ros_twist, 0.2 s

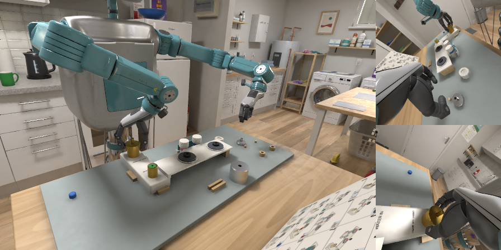R 335 -115 90, -1 -1 -100, -69 -72 2, 54, tips 15 12 124, 24 81 125, 6 81 126. L 512 317 122, 0 -2 -100, -18 98 -2, 23, tips 16 -20 107, 17 -73 107, 6 -44 74. Base. Camera 898 -439 436, -63 67 -39, 71 70 5

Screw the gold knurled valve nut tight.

right_twist: {linear: {x: 0.000, y: 0.000, z: 0.000}, angular: {x: 0.00, y: 0.00, z: 0.00}}
right_gripper: {position: 0.044}
right_thumb: {thumb_x: 0.000, thumb_y: 0.013, thumb_z: 0.000}
right_index: {index_x: 0.000, index_y: -0.013, index_z: 0.000}
right_middle: {middle_x: 0.000, middle_y: -0.013, middle_z: 0.000}
left_twist: {linear: {x: 0.000, y: 0.000, z: 0.000}, angular: {x: 0.00, y: 0.00, z: 0.00}}
left_gripper: {position: 0.024}
left_thumb: {thumb_x: 0.000, thumb_y: 0.000, thumb_z: 0.000}
left_index: {index_x: 0.000, index_y: 0.000, index_z: 0.000}
left_middle: {middle_x: 0.000, middle_y: 0.000, middle_z: 0.000}
cmd_vel: {linear: {x: 0.000, y: 0.000}, angular: {z: 0.00}}
